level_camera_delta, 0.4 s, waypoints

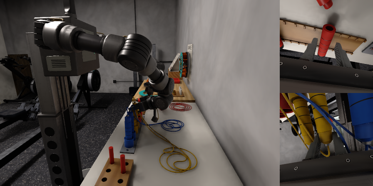R -42 314 838, -72 39 57, -62 0 -79, 29. L 49 405 1235, -33 94 5, -14 0 -99, 42. Base. Camera 474, -1 26 96, 100 2 0

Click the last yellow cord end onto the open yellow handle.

R501493499497500497472 L500500500 B500500500
